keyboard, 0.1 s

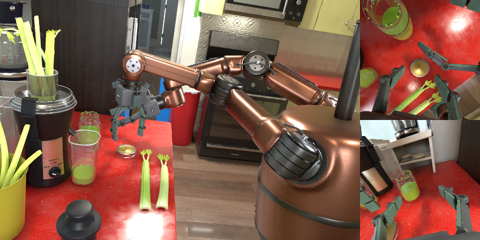R -198 482 1063, -89 38 -27, -29 0 96, 112. L -123 486 948, 0 100 0, 81 0 59, 92. Camera 569, 6 39 92, 99 -15 0

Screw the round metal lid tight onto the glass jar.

L> f7
